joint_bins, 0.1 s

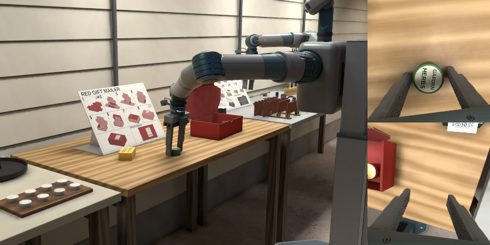R joints 111 58 -106 108 -72 81 -133, 562 -308 213, 0 17 -98, 1 -98 -17, 72. L joints 101 69 -122 112 -99 64 -135, 535 440 19, 10 0 -99, 0 -100 0, 72. Torso joints 691. Base. Camera -546 1949 534, 55 -81 -21, -83 -57 0

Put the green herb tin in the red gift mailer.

128 128 128 128 128 128 128 143 128 128 128 128 128 128 128 129 128 128 128 128
